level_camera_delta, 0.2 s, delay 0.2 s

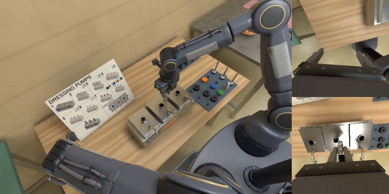R 67 656 452, 0 100 -1, 77 0 64, 22. L -207 603 89, 0 100 0, 94 0 34, 110. Base. Camera 906, -4 83 55, 100 5 0

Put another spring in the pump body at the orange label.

R480519487500500501478 L500500500 B500500500
